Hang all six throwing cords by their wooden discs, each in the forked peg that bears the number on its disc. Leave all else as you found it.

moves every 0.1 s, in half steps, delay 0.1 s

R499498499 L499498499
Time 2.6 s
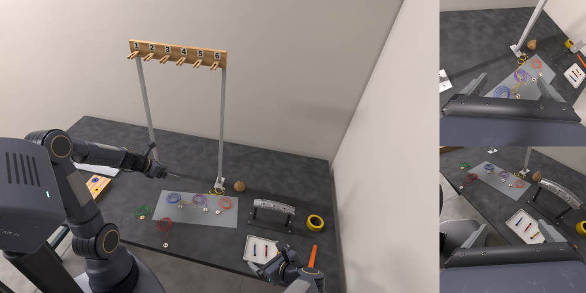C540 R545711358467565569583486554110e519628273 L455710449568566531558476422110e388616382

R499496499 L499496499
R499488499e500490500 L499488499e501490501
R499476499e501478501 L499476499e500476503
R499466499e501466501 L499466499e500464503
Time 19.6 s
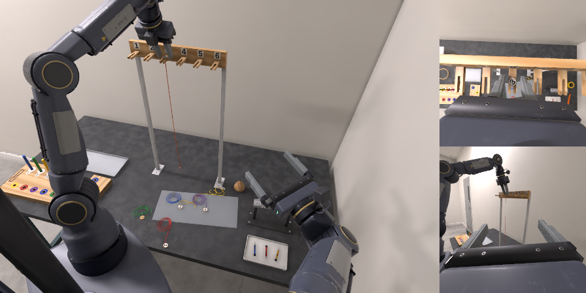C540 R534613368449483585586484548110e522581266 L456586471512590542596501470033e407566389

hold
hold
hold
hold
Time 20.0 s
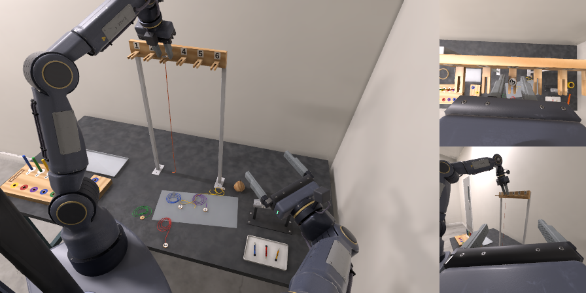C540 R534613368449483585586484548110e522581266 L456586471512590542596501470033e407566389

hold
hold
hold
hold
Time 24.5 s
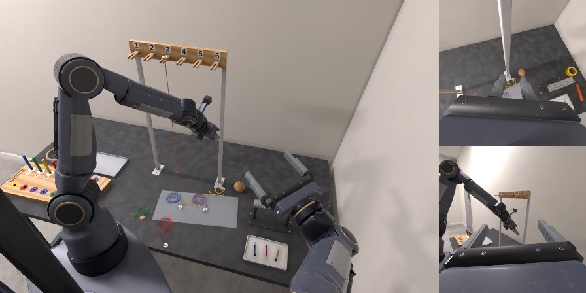C540 R534613368450483585586484548110e522581266 L502663453539578549578500437033e426569391

L529598527507516493500e612542504
L526600519508516494500e632554482
L520602514507514496500e645570469
L516602509505512494500e639588469
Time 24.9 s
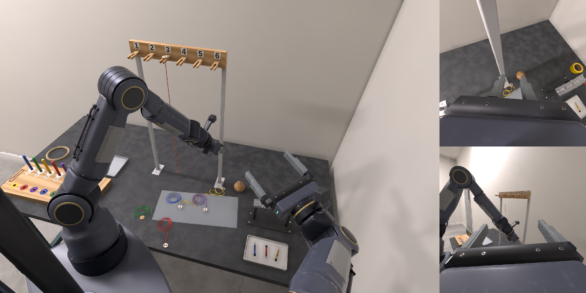C540 R534613368450483585586484548110e522581266 L508685457548574547571499429033e452580389

L511604505507512493500e621600482
L507606504508512494500e600608496
L503604506507510496500e579608506
L500608503504510496500e564612514
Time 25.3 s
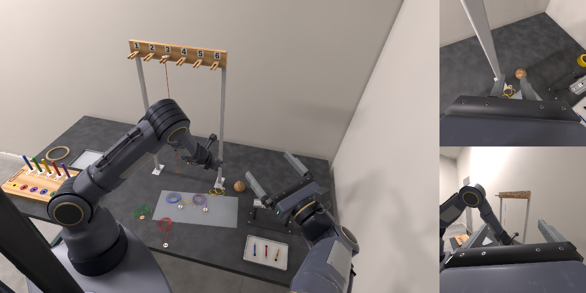C540 R534613368450483585586484548110e522581266 L510708458554571545564500424033e474602387

L499600501e546602516
L497598497501504499500e536596515
L499580499e526580511
L497566500
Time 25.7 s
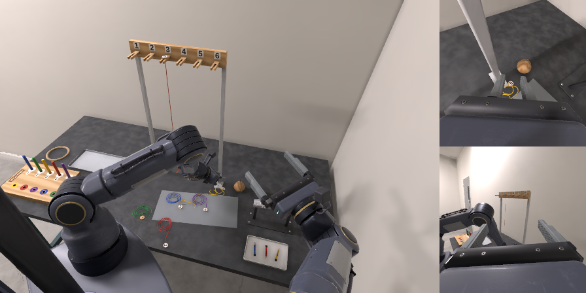C540 R534613368449483585586484548110e522581266 L510728458557569544562500421033e482622390

L499548499
L499530499
L499514499
L497504500
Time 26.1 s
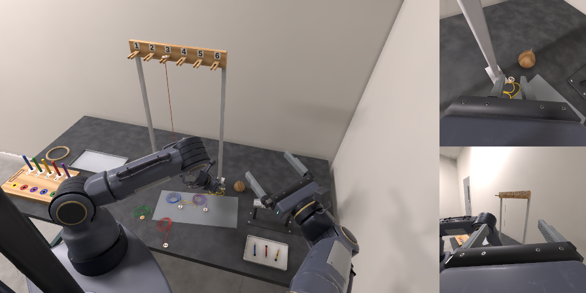C540 R534613368449483585586484548110e522581266 L510736458557569544562500421033e483629391

hold
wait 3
L499496501
hold
L499498501
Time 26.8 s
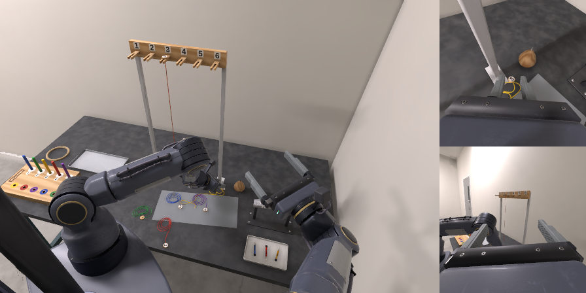C540 R534613368449483585586484548110e522581266 L510736458557569544562500421033e483629391

hold
hold
L503510503502500504500
L509522508505500510500
L512530511506500514500
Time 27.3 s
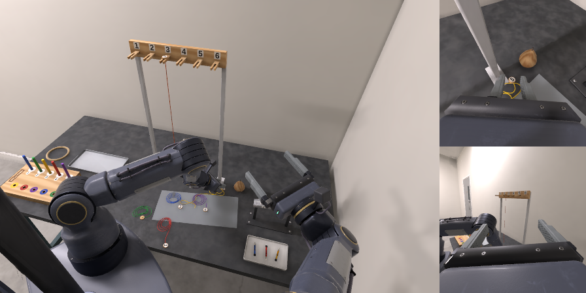C540 R534613368449483585586484548110e522581266 L511738459555570545562503421033e484631391

L512532511506500514500
L509534508505500510500
L507530507503500506500
L504520504
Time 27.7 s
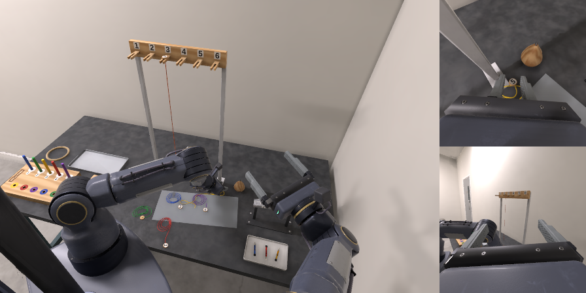C540 R534613368449483585586484548110e522581266 L513745461549573548561510422033e485638389

L501512501
hold
L500500500
hold
